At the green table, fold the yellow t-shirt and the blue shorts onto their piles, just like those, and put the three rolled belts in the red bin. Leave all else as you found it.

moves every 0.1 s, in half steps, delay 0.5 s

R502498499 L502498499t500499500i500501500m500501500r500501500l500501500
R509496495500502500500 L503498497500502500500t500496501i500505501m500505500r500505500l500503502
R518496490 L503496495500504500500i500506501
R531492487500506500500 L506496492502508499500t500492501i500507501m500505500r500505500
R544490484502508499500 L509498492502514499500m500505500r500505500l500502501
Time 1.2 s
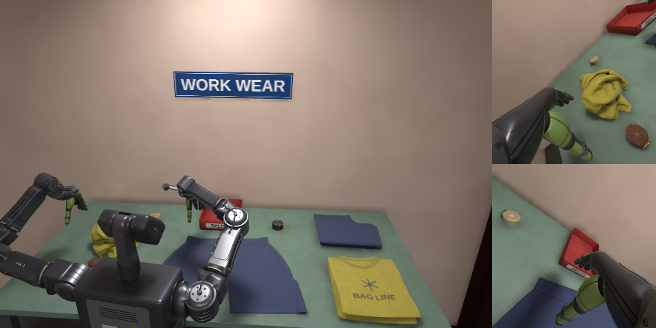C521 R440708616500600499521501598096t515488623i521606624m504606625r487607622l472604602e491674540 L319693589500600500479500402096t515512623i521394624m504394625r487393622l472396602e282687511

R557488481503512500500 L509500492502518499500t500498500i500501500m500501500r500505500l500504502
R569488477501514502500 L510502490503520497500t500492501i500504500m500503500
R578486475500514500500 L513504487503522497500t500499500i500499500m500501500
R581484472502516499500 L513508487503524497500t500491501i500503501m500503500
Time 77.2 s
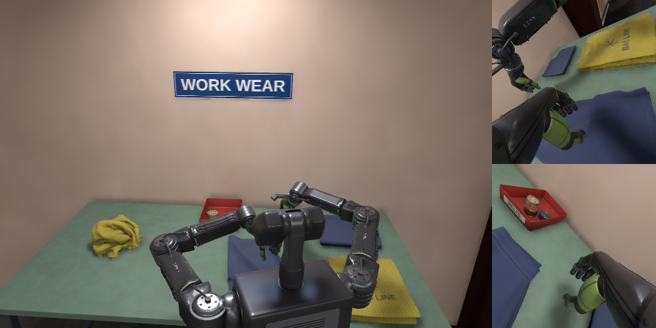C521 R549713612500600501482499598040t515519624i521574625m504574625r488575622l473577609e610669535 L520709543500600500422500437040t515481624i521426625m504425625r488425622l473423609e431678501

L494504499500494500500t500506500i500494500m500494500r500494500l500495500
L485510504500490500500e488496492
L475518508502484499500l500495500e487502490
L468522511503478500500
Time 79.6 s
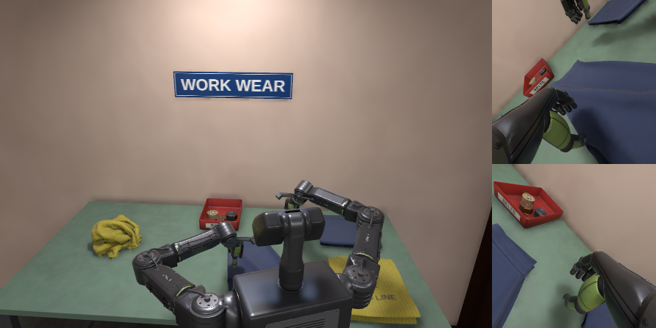C521 R551713612500600500482499598040t515519624i521574625m504574625r488575622l473577609e611669535 L491730558500600501475500403052t515487624i521420625m504419625r488419622l473417609e420687492

R488508482490502513500e503504500
R482510476488504517500e506502498
R479512471484506521500e506504498
R474512465479506525500e506506498
R468512461477508529500e509510498
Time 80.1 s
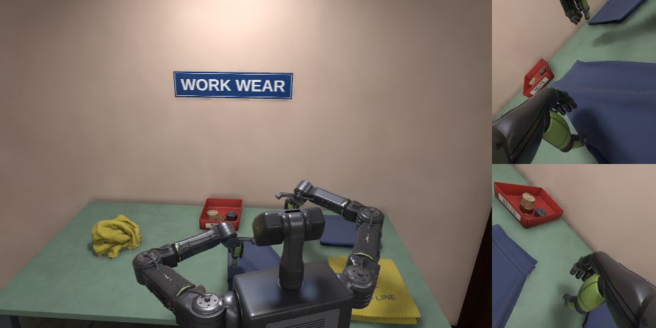C521 R550713611497600498483501599040t515519624i521574625m504574625r488575622l473577609e611670535 L491730558500600501475500403052t515487624i521420625m504419625r488419622l473417609e420687492

R466510456474510532500e510512497
R464506450470512535500e513510494
R461504447464514538500e513514494
R460496445459516542500e513512494
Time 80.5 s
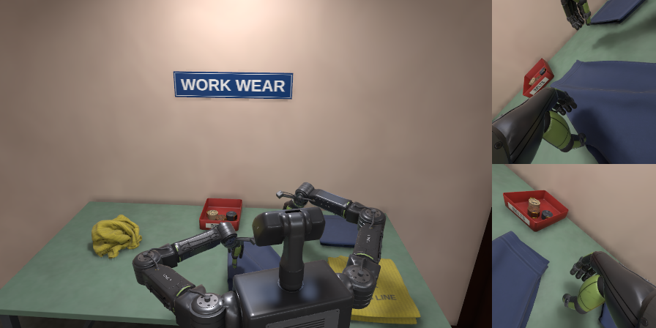C521 R545716605481597487486510598040t515519624i521574625m504574625r488575622l473577609e613670534 L491730558500600501475501403052t515487624i521420625m504419625r488419622l473417609e420687492

R459488443456518544500e516512492
R459478443452522545500e518514490 Le500494500
R458468446446524547500e518516490
R459458453441528551500e518514490
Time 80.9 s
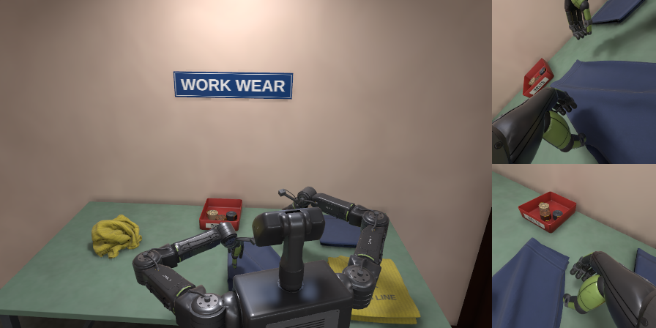C521 R536718595456584470490529595040t515519624i521574625m504574625r488575622l473577609e616673533 L491730558500600501475500403052t515487624i521420625m504419625r488419622l473417609e420687492

R463448461435532551500e518516490
R466436471430536553500e516516492
R470430483422540554500e517514489
R477424498415544554500e514510489
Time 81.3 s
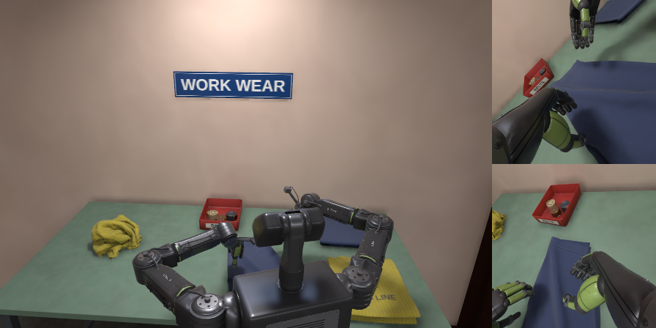C521 R526712583426550455489557581040t515519624i521574625m504574625r488575622l473577609e620675531 L491730558500600501475501403052t515487624i521420625m504419625r488419622l473417609e420686492

R489426515407546554500e515508490 Le501508502
R497428528398548556500e512506490
R509438542391548556500e512504490
R518460547382548555500
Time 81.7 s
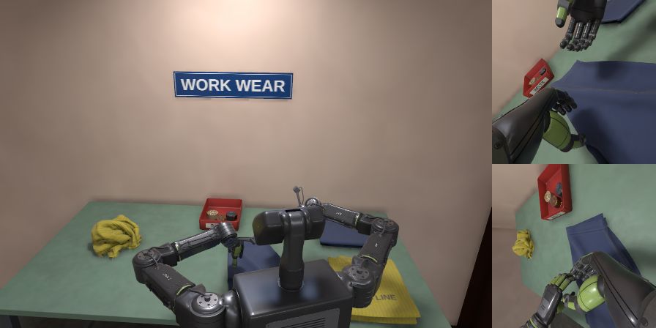C521 R518698578406495467479585547040t515519624i521574625m504574625r488575622l473577609e625678528 L491730558500600501475501403052t515487624i521420625m504419625r488419622l473417609e420685492

R527480548380546555500
R531500544383544553500
R531520537385542549500
R530532527387542549500
